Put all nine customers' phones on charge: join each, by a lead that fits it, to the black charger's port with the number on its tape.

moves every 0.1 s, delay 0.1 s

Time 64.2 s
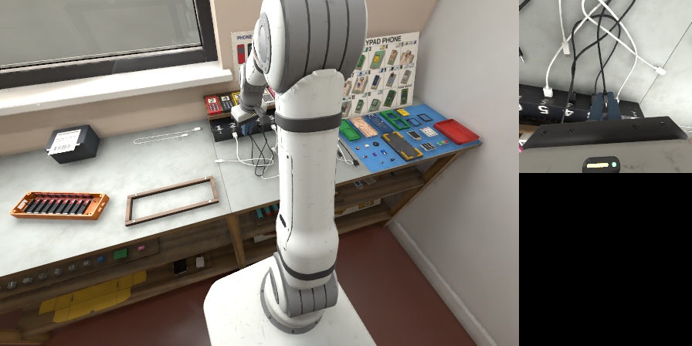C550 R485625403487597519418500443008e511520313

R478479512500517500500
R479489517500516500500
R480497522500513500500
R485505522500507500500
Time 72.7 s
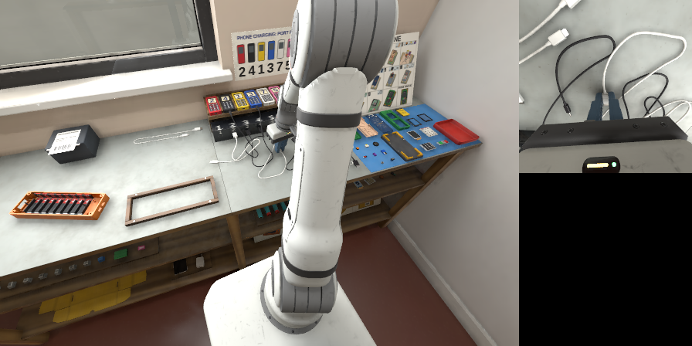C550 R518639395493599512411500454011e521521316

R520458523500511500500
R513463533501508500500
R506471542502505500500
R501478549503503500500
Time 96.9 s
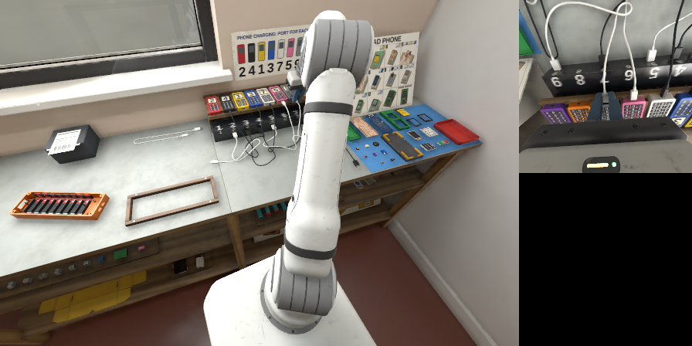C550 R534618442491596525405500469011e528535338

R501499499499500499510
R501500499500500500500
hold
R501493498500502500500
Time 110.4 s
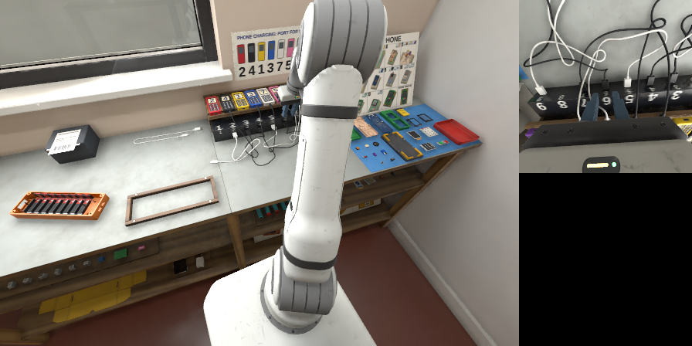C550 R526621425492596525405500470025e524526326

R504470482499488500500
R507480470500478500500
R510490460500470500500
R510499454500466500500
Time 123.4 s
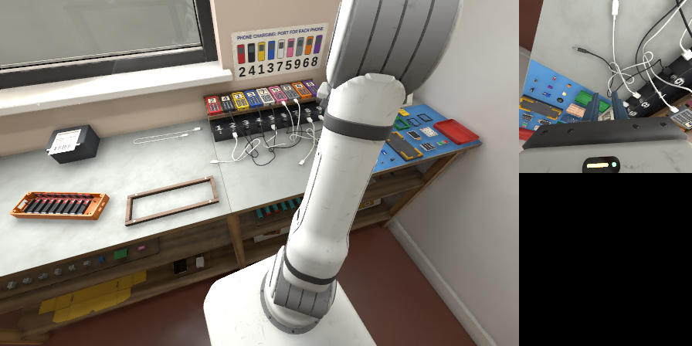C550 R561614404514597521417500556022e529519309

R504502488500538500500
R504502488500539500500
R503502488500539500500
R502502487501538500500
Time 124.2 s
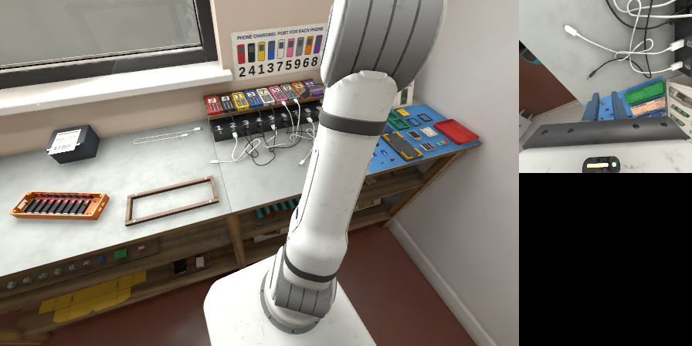C550 R563616394526597497512500599019e528520312

R501503487500538500500
R501506488500537500500
R501520490500532500500
R500534492500525500500
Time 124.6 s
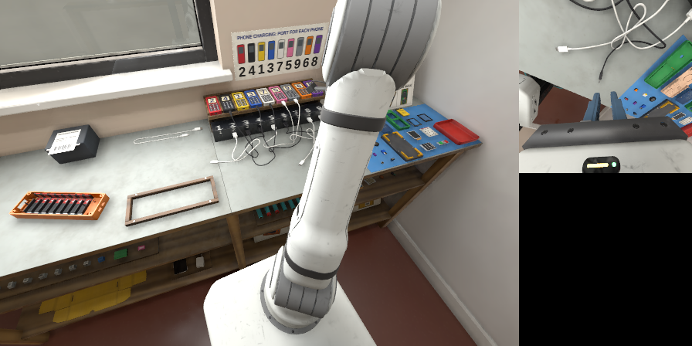C550 R564618389521597484560500580019e530521315

R500538496500514500500
R500530498
R500516499
R500506500
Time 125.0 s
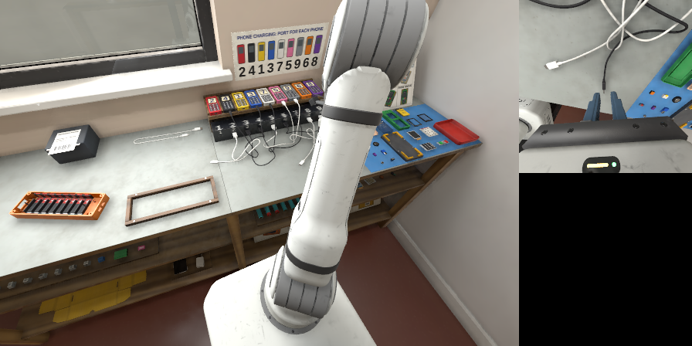C550 R564632387518596481573500568019e532524321

hold
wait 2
R501508498500504500500
R501516497500508500500
R501522497500508501500
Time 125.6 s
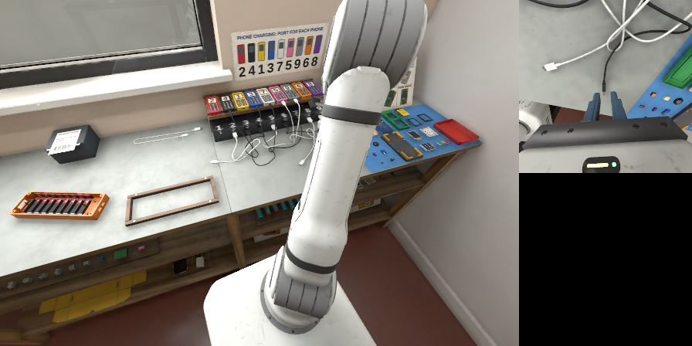C550 R564633387518597481574500567019e533525323

R501521498500505501500
R500517498500503500500
R500511500
R500505500
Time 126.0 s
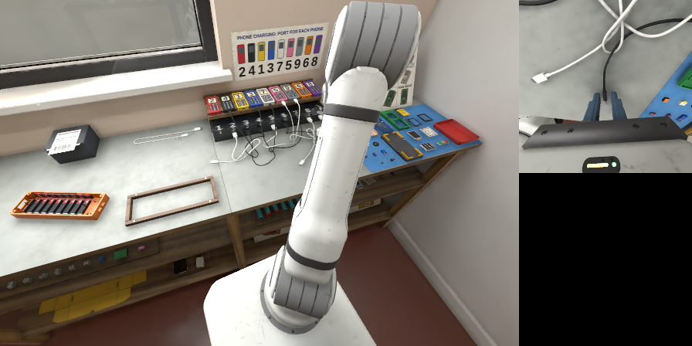C550 R564642386515597479580500560019e534528327

hold
R500501500500500500481
hold
hold
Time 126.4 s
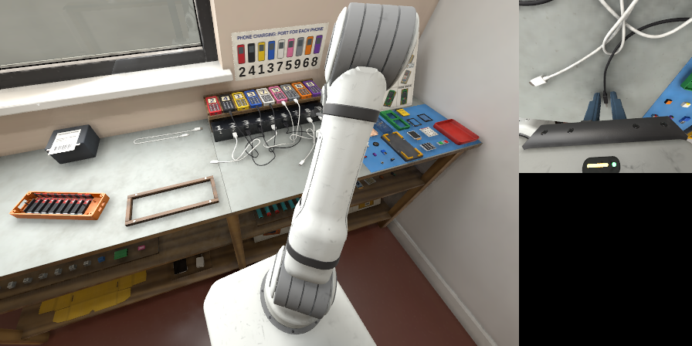C550 R564643386515597479580500560013e535528327

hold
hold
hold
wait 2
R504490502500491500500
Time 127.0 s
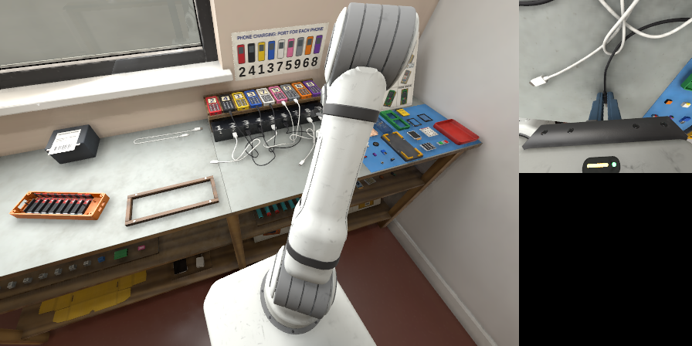C550 R564643386515597479580500560007e534528327

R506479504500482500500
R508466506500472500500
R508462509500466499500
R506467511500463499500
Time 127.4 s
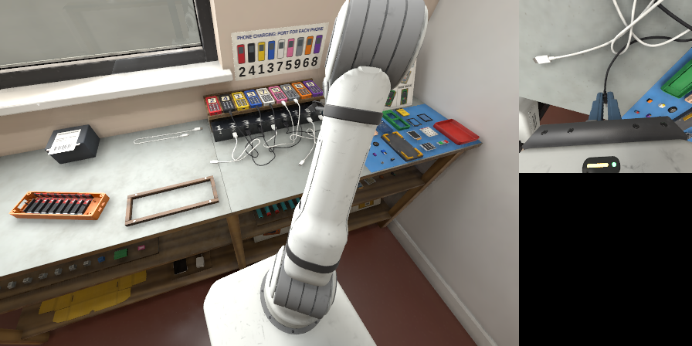C550 R566633388521597485559500580007e533525323

R503476512499462500500
R500483513499461500500
R499485514500461500500
R498487514500461500500
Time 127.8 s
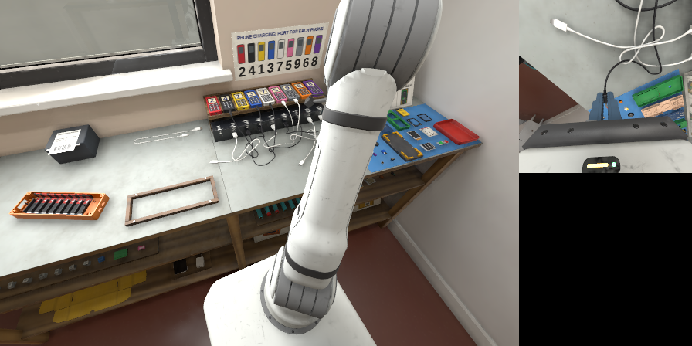C550 R567624393526597497509500600007e531522316

R498487514500461500500
R498487514500461500500
R497486514500461500500
R496487516500461500500
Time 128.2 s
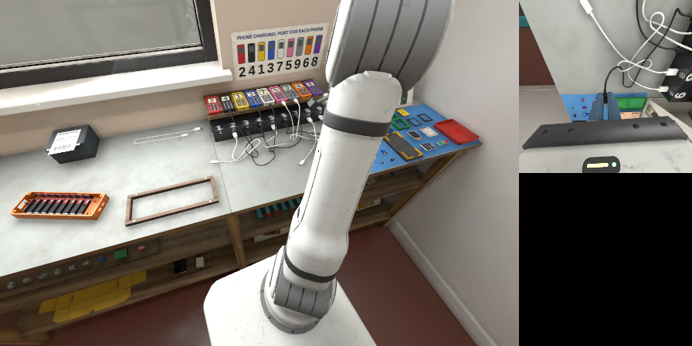C550 R566618399523597512455500589007e530520312

R493490519500461500500
R490492526500461500500
R487495532500461500500
R484497537500461500500
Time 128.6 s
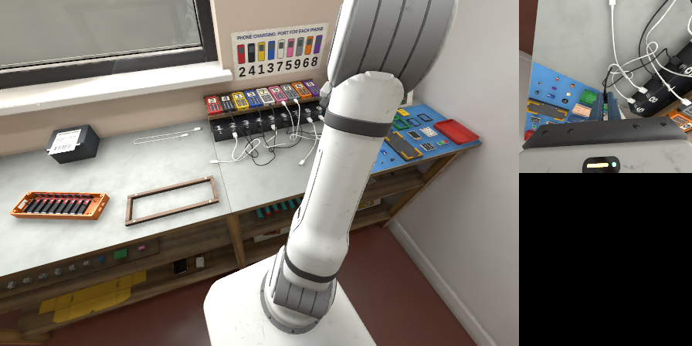C550 R563614408514597522415500552007e530520312

R482498540500461500500
R481498541500461500500
R482500541500462500500
R483504540501468500500
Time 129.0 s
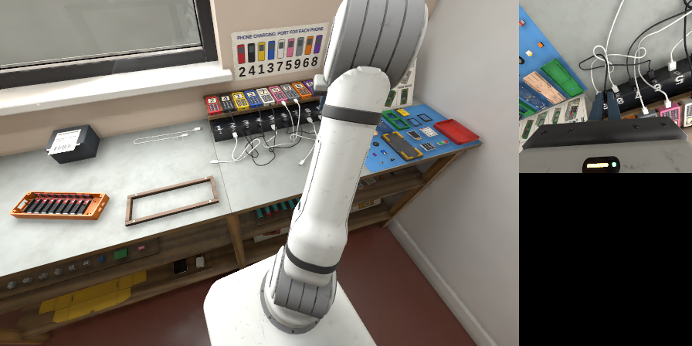C550 R556613424500597526400500500007e532525322

R485508538501475500500
R488511531500485500500
R493511522
R496507512
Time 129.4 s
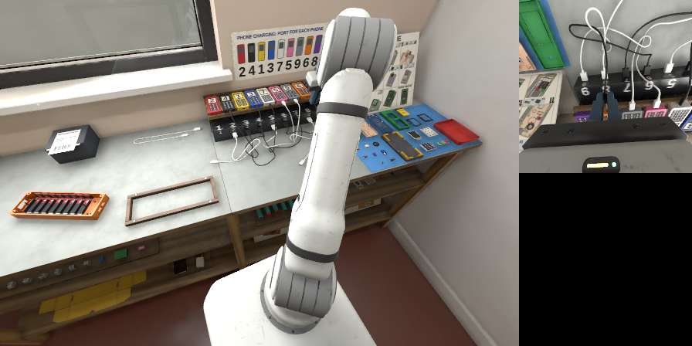C550 R550617438492597524405500470007e534533335

hold
R500500500
hold
hold
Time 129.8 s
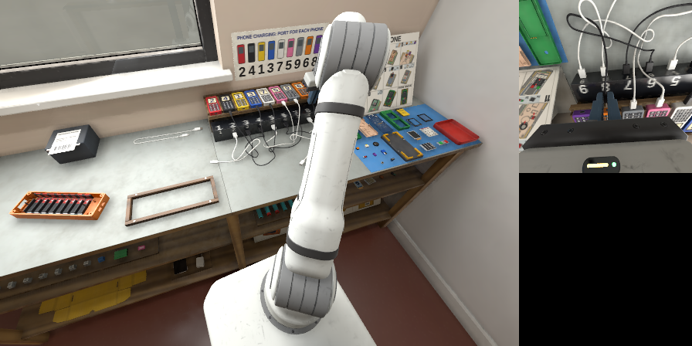C550 R549618440492597525405500470007e534535338

hold
R499500504
R497500508
R497501510
R497499509
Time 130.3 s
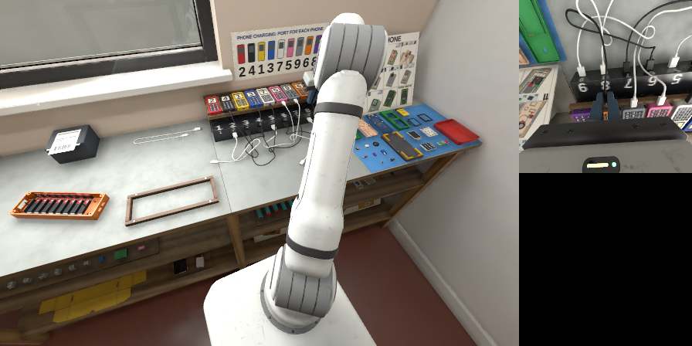C550 R549619442492597524405500470007e534536339

R498499509
R497500509
R497500510501500500500
R497499510
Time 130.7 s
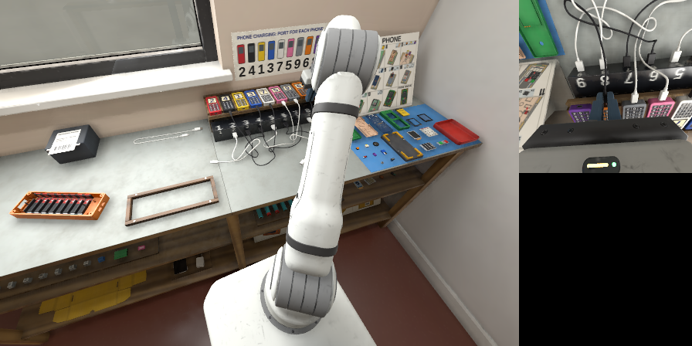C550 R548619446492597524405500470007e534539342

R497499509
R498499507
hold
hold
R500500501
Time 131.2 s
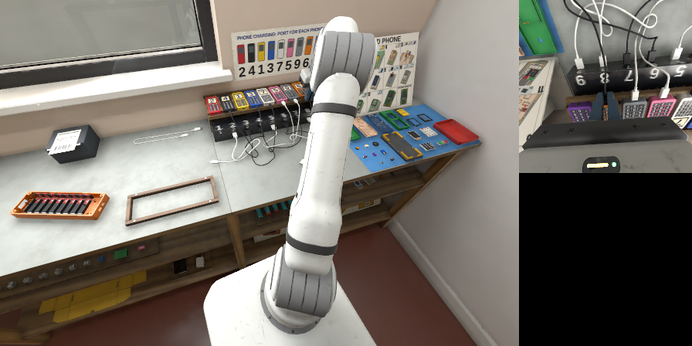C550 R547619447492597523405500470007e533540344

R500500498
hold
R501500498
hold
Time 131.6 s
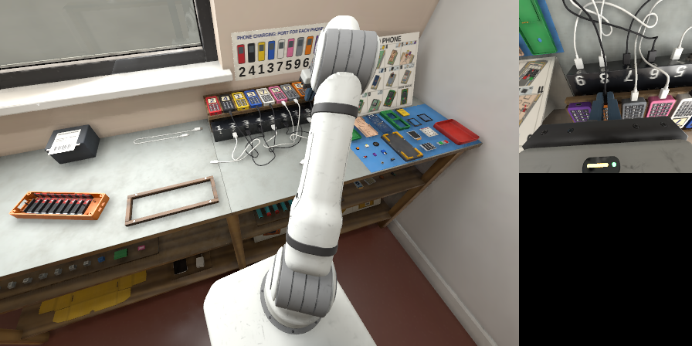C550 R547619446492596525405500470007e534539343

hold
R501500499500500500514
R501500499500500500511
hold
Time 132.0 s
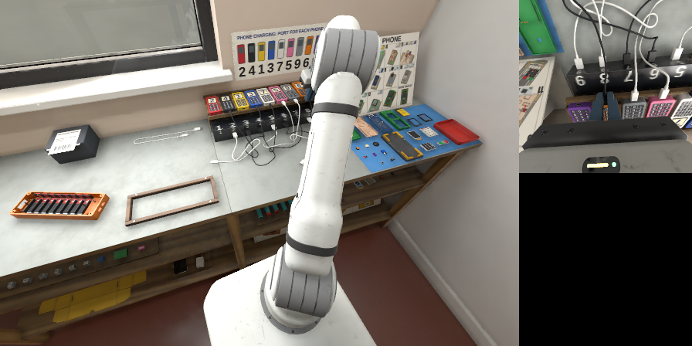C550 R547619446492596525405500469007e534539342

hold
R500492497
R501479491
R502473475
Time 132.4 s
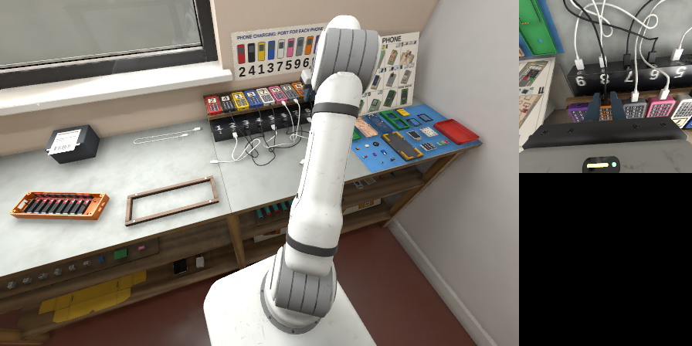C550 R548618446492596525405500470018e534538342

R503479455
R501490442499493500500
R498498440499482500500
R495505450499471500500
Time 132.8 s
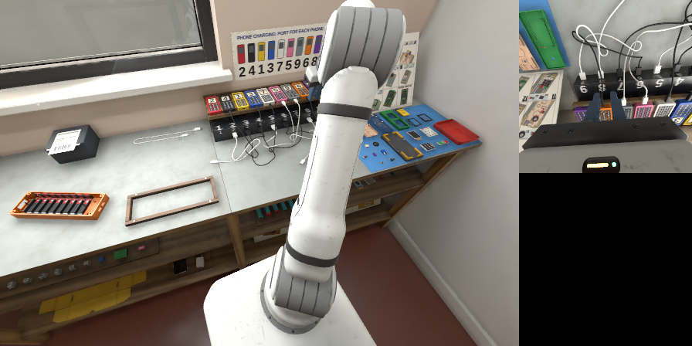C550 R548610430491596525406500467018e532528328

R492510463499465500500
R491513473499462500500
R491514477499461500500
R492513476499460500503
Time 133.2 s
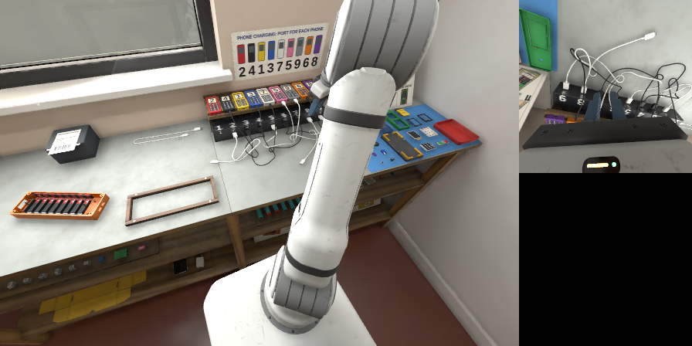C550 R546613413481596519430500429018e532523318

R492513476500461500500
R493514476500461500500
R493513476500461500500
R493513476499461500500
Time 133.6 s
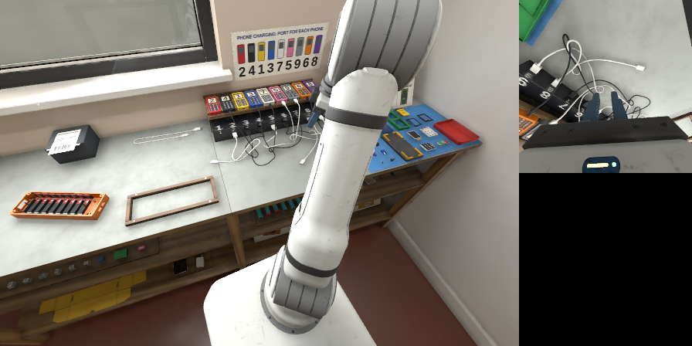C550 R543618403474596506478500402021e533523318

R493513476499461499500
R494513476500461499500
R494513476500462500500
R495512476499463500500
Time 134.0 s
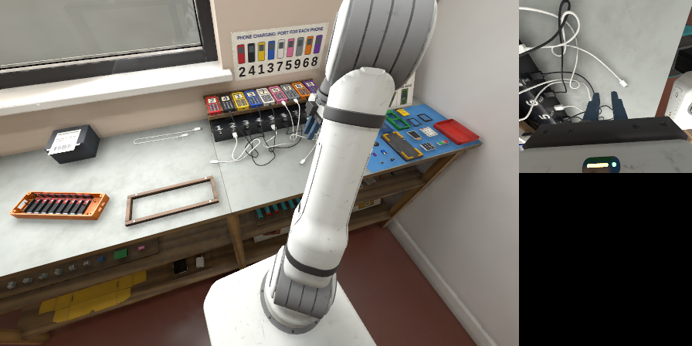C550 R540624394476597492533500406021e532523319

R495512478499464500500
R496513482500470500500
R498517488500480500500
R499515494500489500500
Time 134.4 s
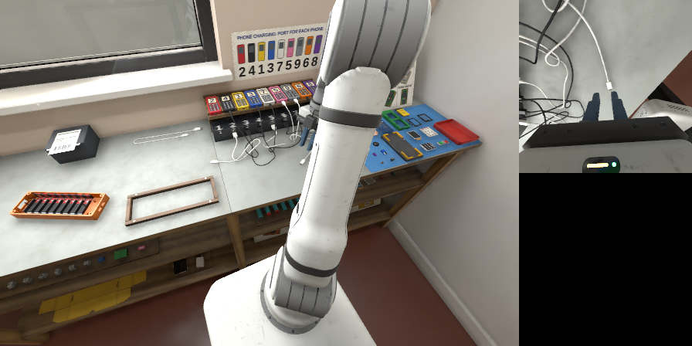C550 R538629385483597481574500433021e530523318

R499509498
hold
hold
hold
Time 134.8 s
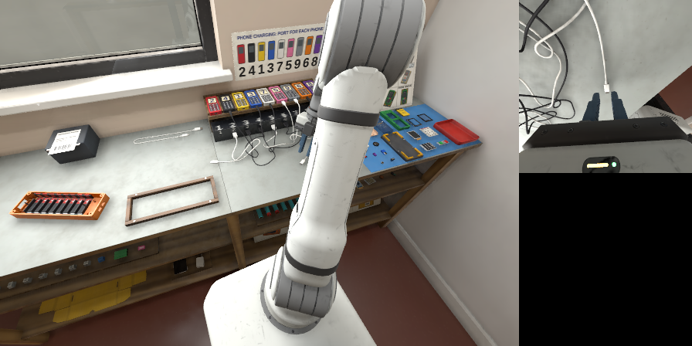C550 R538633383485597479580500441021e530523320

hold
R500508497
R500517495
R500521496
R500518498
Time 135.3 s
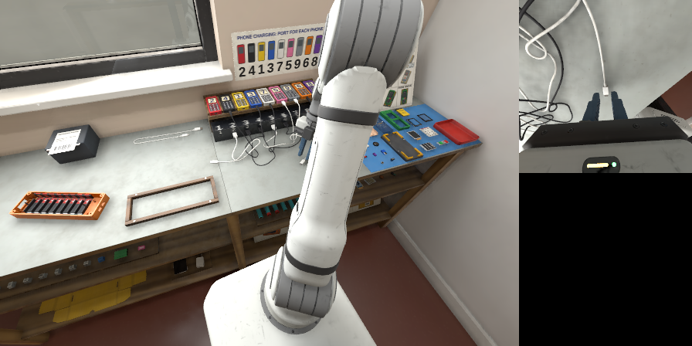C550 R538638382485597479580500440021e530524321

R500514499
R500510499
R500505500
hold
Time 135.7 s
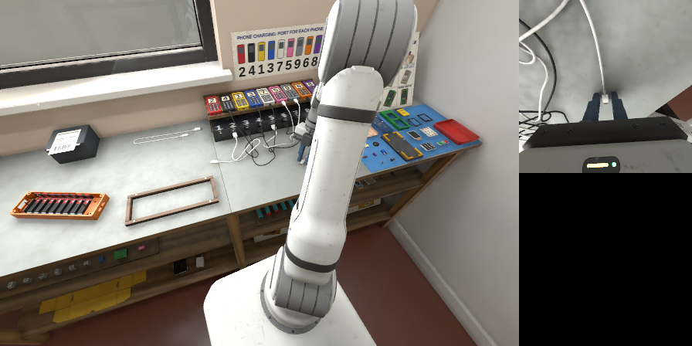C550 R538643381485597479580500440021e531525324

hold
R500501500500500500479
hold
hold
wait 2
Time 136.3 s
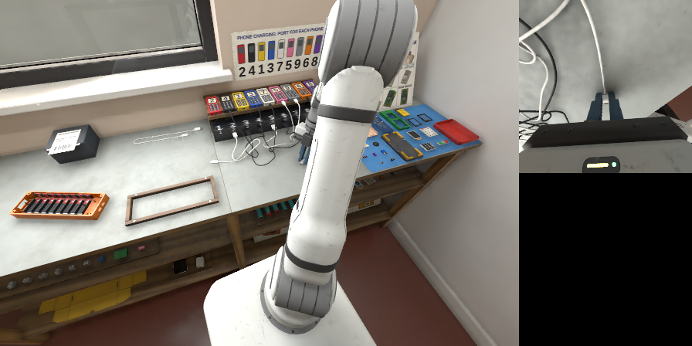C550 R538643381484597479580500441011e531525324

hold
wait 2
R504488503500506500500
R509474506500513500500
R514461508500519500500
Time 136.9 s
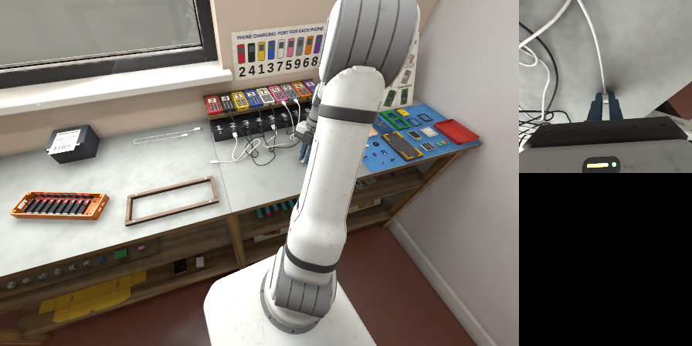C550 R539640382483597480577500436011e531525323

R516458511500524500500
R519463515500529500500
R521472519500534500500
R523481521500536500500
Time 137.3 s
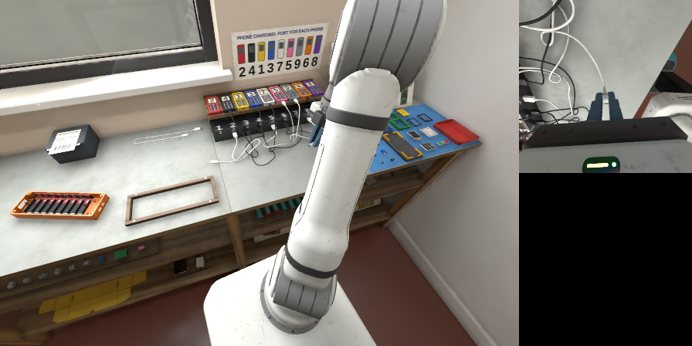C550 R546624387478597488549500413011e533522317

R523485522500537500500
R523486522500537500500
R523486522500537500500
R524486522500536500500
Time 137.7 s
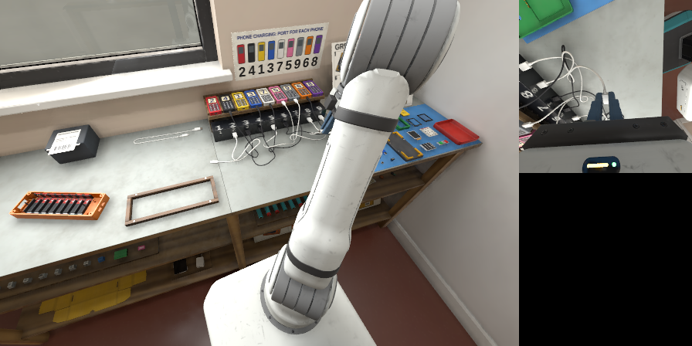C550 R555618397474597500498500400011e537523317

R524486523501537500500
R522487525501537500500
R519489529500537500500
R512493540500537500500
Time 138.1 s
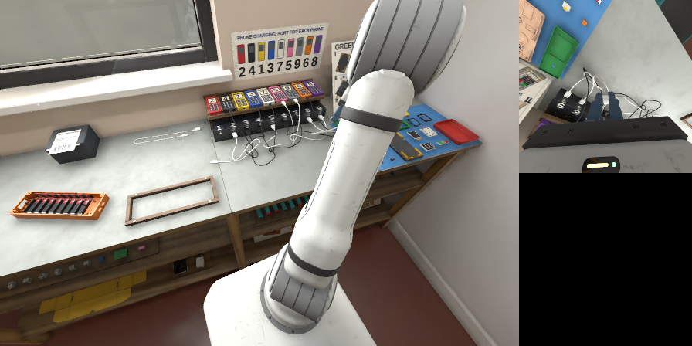C550 R564612407478597513448500414011e540524318

R504498551500536500500
R497502559501535499500
R494506562501533499500
R491510555501526500500
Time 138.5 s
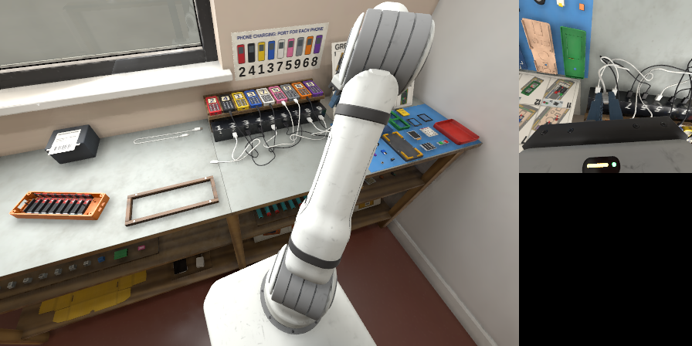C550 R566612428487597522413500450011e541530328

R491513545501517500500
R493513532501508500500
R494511522
R497507511
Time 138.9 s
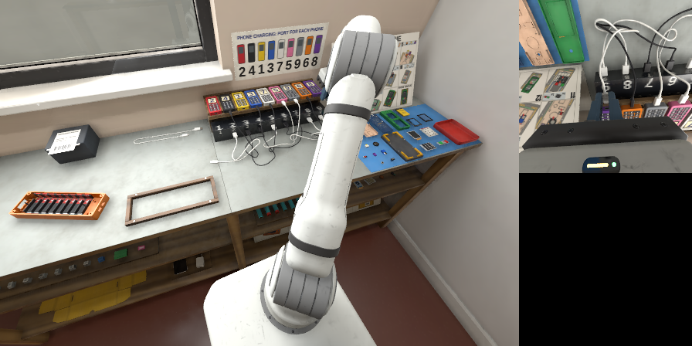C550 R562617445492597524405500470011e540540342

hold
R499500500
hold
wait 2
R499500503
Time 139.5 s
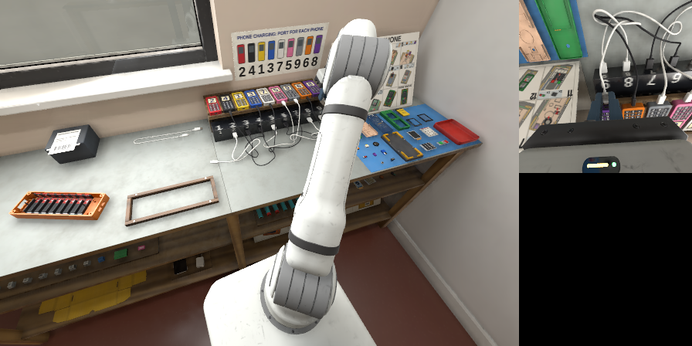C550 R562618446492597525405500469011e540542344

R497500507
R496500510
R497499510
R498499509
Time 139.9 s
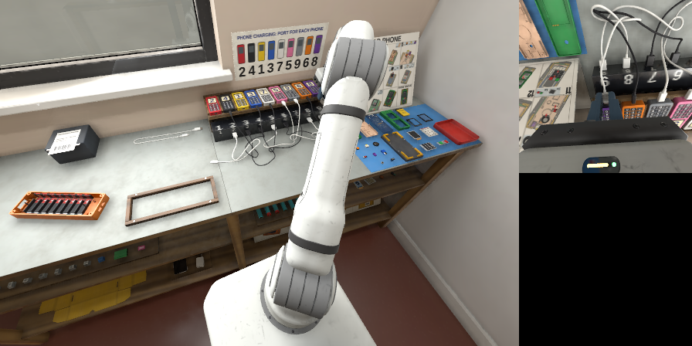C550 R561618449492597525405500469011e540543346

R498500509
R497500509
hold
hold
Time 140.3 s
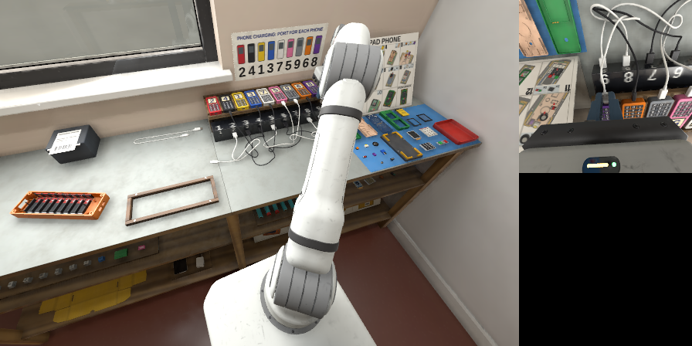C550 R560618451492597522405500469011e540546349

R497500511
R496500513
hold
hold
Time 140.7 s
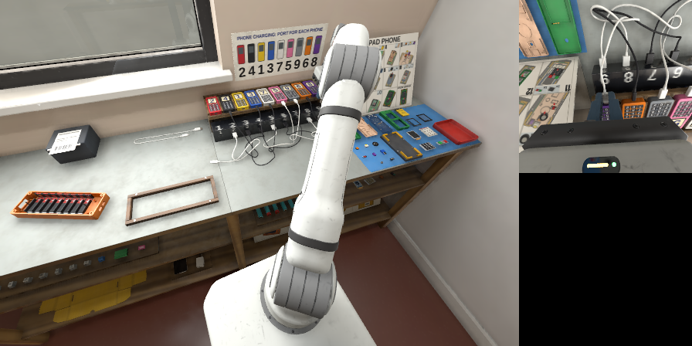C550 R560618451493598521405499469011e540547350

R497500509
R499500505
R500500501
R501500498
